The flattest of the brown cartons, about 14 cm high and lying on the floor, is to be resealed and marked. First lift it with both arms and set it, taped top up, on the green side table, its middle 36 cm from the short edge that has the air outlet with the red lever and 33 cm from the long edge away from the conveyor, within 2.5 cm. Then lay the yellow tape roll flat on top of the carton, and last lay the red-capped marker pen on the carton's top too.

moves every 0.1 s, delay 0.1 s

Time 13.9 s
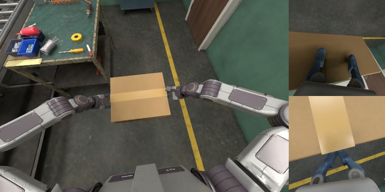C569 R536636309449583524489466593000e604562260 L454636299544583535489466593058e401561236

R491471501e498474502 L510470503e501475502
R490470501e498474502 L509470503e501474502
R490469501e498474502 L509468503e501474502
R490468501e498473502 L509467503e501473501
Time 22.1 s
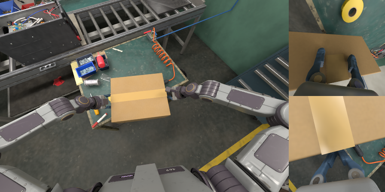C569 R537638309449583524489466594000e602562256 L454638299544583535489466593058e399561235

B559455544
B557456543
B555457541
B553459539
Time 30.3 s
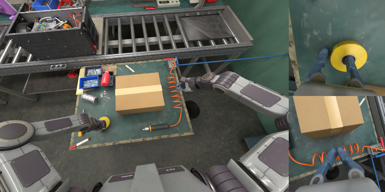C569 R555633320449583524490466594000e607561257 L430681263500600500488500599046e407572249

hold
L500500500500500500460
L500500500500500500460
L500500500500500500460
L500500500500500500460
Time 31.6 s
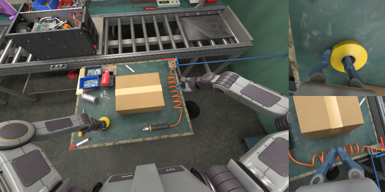C569 R555633320449583524490466594000e607561257 L430681263500600500488500599027e407573249

L500469501e495479488
L501456502e495468483
L502444504
L503437504
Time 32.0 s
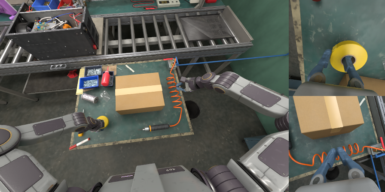C569 R555633320449582524490466594000e607561257 L430670264500600501488500599027e405567245

L504433505
L505434507
L509442512499499500500
L515452520499498500500
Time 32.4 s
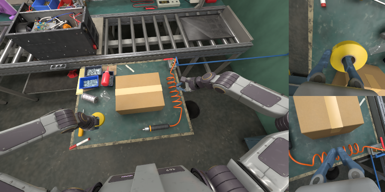C569 R555633320449582524490466594000e607561257 L431648266500600501488499599027e405552235

L524469533499496501500
L533483545499495501500
L539494552500495500500
L542498555501495499500
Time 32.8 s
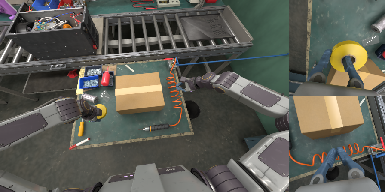C569 R554633320449583524490466594000e607561257 L440637277499600499484501599027e413544238

L542499556501495499500
L542500556501494500500
L542500557501494500500
L543500556501494500500
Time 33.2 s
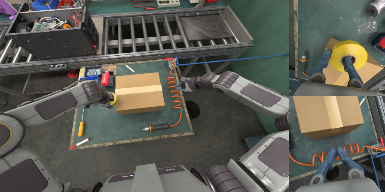C569 R554633320449583524490466594000e607561257 L454637296500600499477501597027e429547252

L541502554501495500500
L538505551501495500500
L531512541502496500500
L522518530
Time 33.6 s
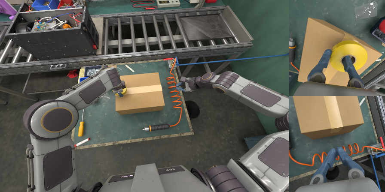C569 R555633320449583524490466594000e607561257 L467638314500600498471502596027e448556261

L513520518502499500500
L506518510
L502513505
L500508502
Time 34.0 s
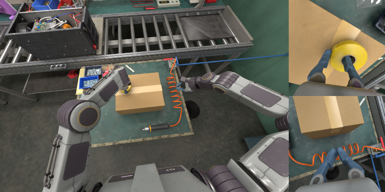C569 R555633320449583524490466594000e607561257 L472644320500600499469501595027e457567265

hold
hold
hold
L499500500500500500519
hold
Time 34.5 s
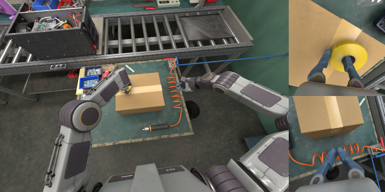C569 R555633320449583524490466594000e607561257 L472646320500600500469500595027e458568265

hold
hold
hold
hold
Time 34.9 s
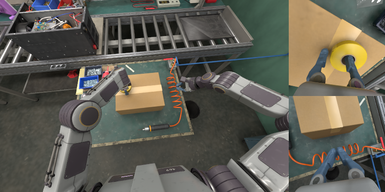C569 R555633320449583524490466594000e607561257 L472646320500600500469500595046e457568265

L500499500
L500493500
L500486499
L495478495
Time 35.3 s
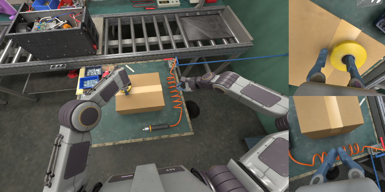C569 R555633320449583524490466594000e607561257 L472645320500600500469500595046e457568265

L488474488500499500497
L476478476
L465486464499498500496
L457493455499498500500
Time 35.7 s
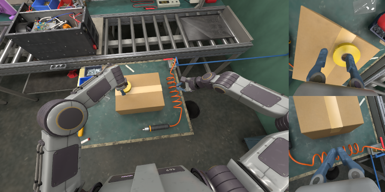C569 R555633320449582524490466594000e607561257 L467637316500600501469499595045e452559263

L454497450499497500500
L452499448
L452500448499497500496
L451501448
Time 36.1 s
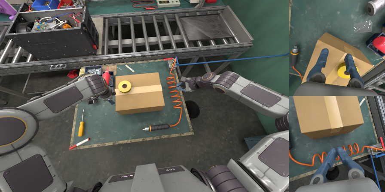C569 R555633320449582524490466594000e607561257 L451636299500600501466499594041e432550255

L452501448499497500500
L452502447499497500500
L452504448499497500500
L454512450
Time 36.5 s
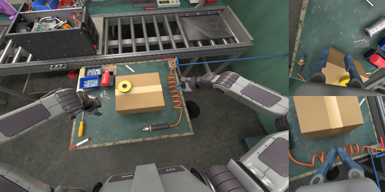C569 R555633320449582524490466594000e607561257 L435636282500600501463499593038e414547241

L456520452499498500497
L458529453499498500500e462524461
L458534455499497500500
L459537455
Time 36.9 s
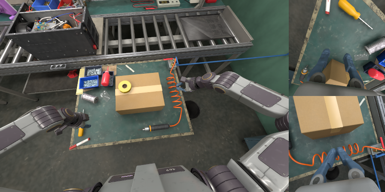C569 R555633320449582524490466594000e607561257 L420643266500600501460499592035e400551226

L459539455499498501500
L460539455499498501500
L461540455499498500500e487521462
L462539457500498500500e497502477
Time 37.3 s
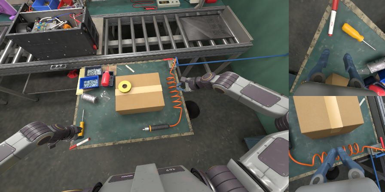C569 R555633320449582524490466594000e607561257 L405656251500600500458500591035e390563212

L463536459500498501500e503489493
L468527467500498501500e505487503
L477519476e504491507
L487510486e502496505
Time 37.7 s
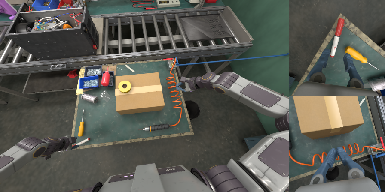C569 R555633320449582524490466594000e607561257 L394667238501600500456500590035e390562207

Le501497503
hold
hold
hold
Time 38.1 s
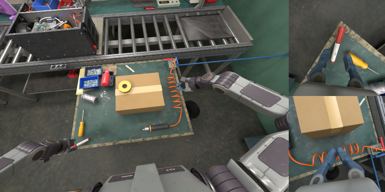C569 R555633320449583524490466594000e607561257 L392669236500600500456500590035e390561208

L500507500e499504505
L499514500500499501500e498509509
L499522500e495517507
L499524500e494522503
L500523500
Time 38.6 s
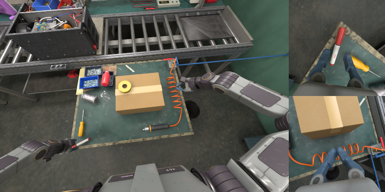C569 R555633320449583524490466594000e607561257 L391673236500600500455500589035e390564211

L500519500
L500514501
L500510500
L500506500
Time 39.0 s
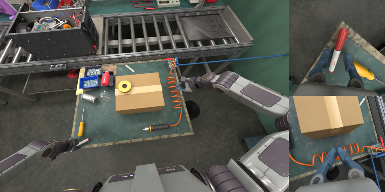C569 R555633320449583524490466594000e607561257 L391680236500600500455500589035e388571210

hold
hold
L500500500500500500465
hold
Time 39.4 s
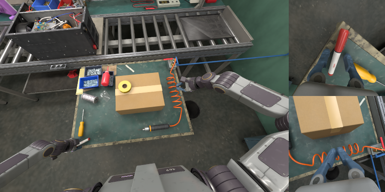C569 R555633320449583524490466594000e607561257 L391682236499600500455500589035e387573210

hold
hold
hold
hold
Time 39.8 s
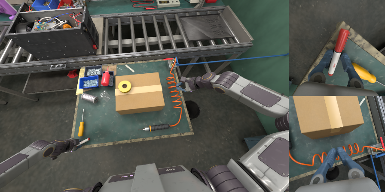C569 R555633320449583524490466594000e607561257 L391682236499600500455500589017e387573210

hold
hold
hold
hold
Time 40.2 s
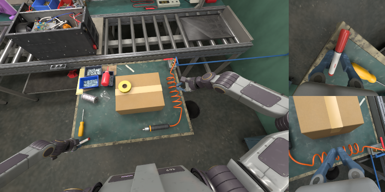C569 R555633320449583524490466594000e607561257 L391682236499600500455500589015e387573210

hold
hold
L500494500
L501486501
L506473505
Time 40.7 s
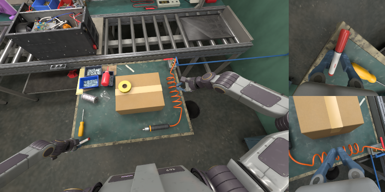C569 R555633320449583524490466594000e607561257 L391681236499600500455500589015e387572210

L511462510e513460512
L521455517e518455516
L530453523e520457516
L537453527
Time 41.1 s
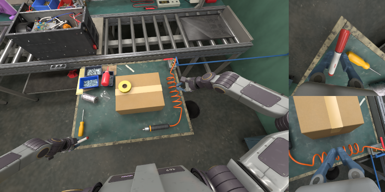C569 R555633320449583524490466594000e607561257 L395670239499600500455499589015e391560213

L540453530
L541453530
L541453531
L542456532
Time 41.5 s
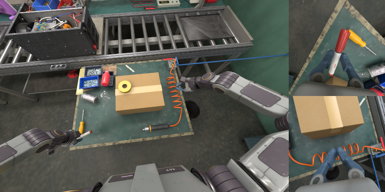C569 R555633320449583524490466594000e607561257 L407654248499600500455499589015e399548218

L543461533
R500500500 L547472536
L550483539
L554492541
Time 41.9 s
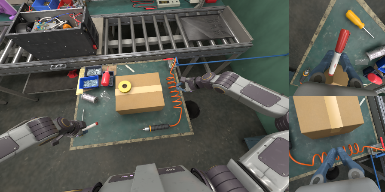C569 R554633320449583524490466594000e607561257 L422640260499600500455499589015e409539224

L556497542
L558499542
L558500543501501498500
L558500543
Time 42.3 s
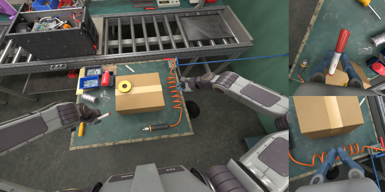C569 R554633320449583524490466594000e607561257 L440638273499600499455500589015e421538238

L557501543
L558501542
L558501542
L556502541
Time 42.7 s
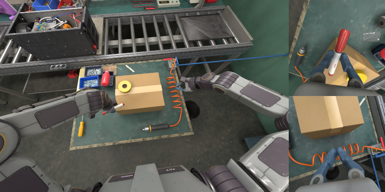C569 R554633320449583524490466594000e607561257 L459638288499600500456500590015e436542250

L551505538
L541512530
L530519522
L518521513
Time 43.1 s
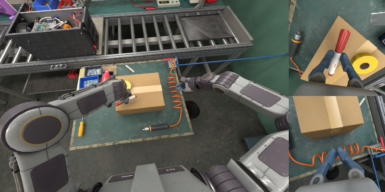C569 R554633320449583524490466594000e607561257 L476639301500600500456500590015e451549258

L509518507
L504512503
L501508501
hold
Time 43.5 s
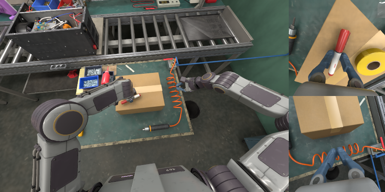C569 R554633320449583524490466594000e607561257 L481646304500600500456500590015e455555261

hold
L500500500
hold
hold
L500500500500500500521
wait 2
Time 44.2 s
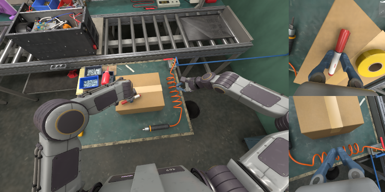C569 R555633320449583524490466594000e607561257 L481647304500600500456500590015e455556261

hold
hold
hold
hold
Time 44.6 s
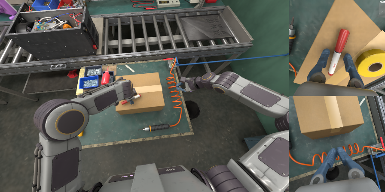C569 R554633320449583524490466594000e607561257 L481647304500600500456500590036e455556261

hold
L500497500
L500492500
L499483499
L496473498
L488467494
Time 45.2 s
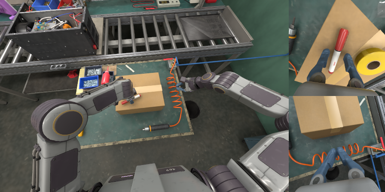C569 R555633320449583524490466594000e607561257 L481644304500600500456500590036e455554260

L476467489
L463471483
L454475478
L450478476
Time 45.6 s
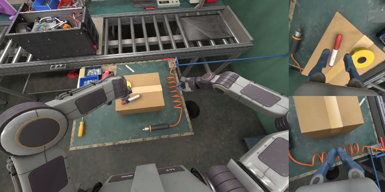C569 R555633320449582524490466594000e607561257 L474633301500600501456499590036e448545255

L450480476
L457483479
L467488484
L480492490
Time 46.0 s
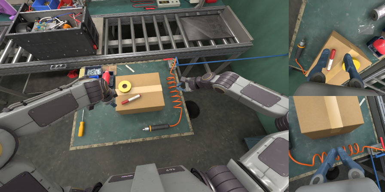C569 R555633320449582524490466594000e607561257 L458626293500600501456499590036e436538246

L490496495
hold
hold
hold
